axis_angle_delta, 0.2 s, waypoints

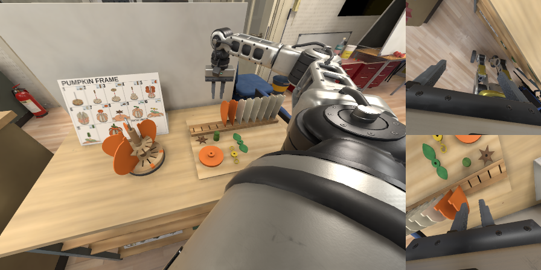R 418 -513 204, 0 0 -100, 74 68 0, 24. L 280 250 302, 0 0 -100, 0 -100 0, 110. Base. Head -48 45. Camera 95 -60 508, 47 -52 -71, -74 -67 0

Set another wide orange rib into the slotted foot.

right position: -1.5 -3.4 -0.5; rotation: 0.00 0.00 1.00 10.9
left position: 0.0 0.0 0.0
base: 0.0 0.0 0.0
